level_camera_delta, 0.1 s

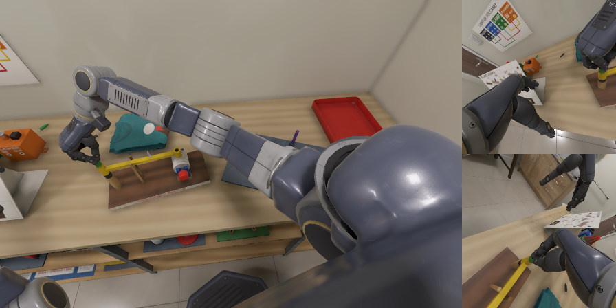R -396 485 343, 0 100 0, -84 0 -54, 0, tips 14 41 125, 23 48 125, 6 50 124, -10 41 61, -21 40 55. L -525 416 215, 0 100 0, 57 0 -82, 96, tips 15 12 123, 21 -106 124, 4 -106 125, -13 -107 122, -28 -104 102. Base. Camera 675, 0 80 60, 100 0 0

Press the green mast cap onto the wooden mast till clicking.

R500509501500500499500t501510497i499499499m500498499r500500499l500500500 L499500501500500500500 B500500500
